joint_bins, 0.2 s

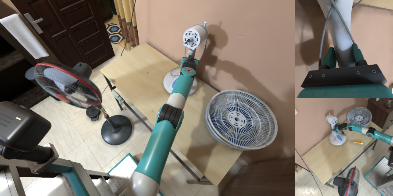R joints -23 73 31 -6 17 -1, 969 246 933, 74 43 -52, -50 87 1, 46. Torso joints 604. Camera 359 -86 1589, 31 41 -86, 74 -67 -6

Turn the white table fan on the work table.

129 131 124 126 130 128 99 128
